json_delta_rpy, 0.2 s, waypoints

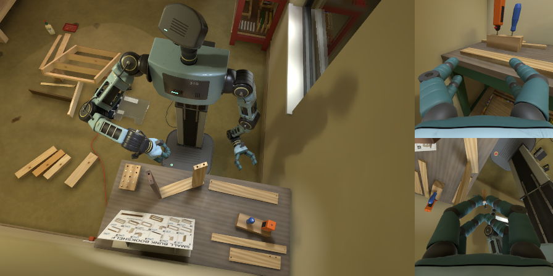R 376 -49 424, -20 40 -89, -86 -51 -4, 3, tips 18 -9 131, 19 11 131, -19 7 131, -19 -5 131. L 235 404 47, 87 50 -2, 50 -87 -2, 84, tips 19 50 131, 19 -51 131, -19 -50 131, -19 50 131. Base. Camera 725 114 1441, -41 1 -91, -15 99 8

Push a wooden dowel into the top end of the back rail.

{"right": {"position": {"x": 7.1, "y": 61.2, "z": 23.8}, "rotation": {"roll": -1.6, "pitch": -0.1, "yaw": -1.8}, "grip": 0.00, "thumb": {"thumb_x": 0.0, "thumb_y": 4.0, "thumb_z": -2.0}, "index": {"index_x": 0.0, "index_y": -7.0, "index_z": -3.0}, "middle": {"middle_x": 0.0, "middle_y": -4.0, "middle_z": -2.0}, "ring": {"ring_x": 0.0, "ring_y": 4.0, "ring_z": -2.0}}, "left": {"position": {"x": -0.1, "y": 0.3, "z": -0.2}, "grip": 0.75, "thumb": {"thumb_x": 0.1, "thumb_y": 0.9, "thumb_z": 0.5}, "index": {"index_x": 0.0, "index_y": 0.4, "index_z": 0.0}, "middle": {"middle_x": 0.0, "middle_y": 0.4, "middle_z": 0.0}}}
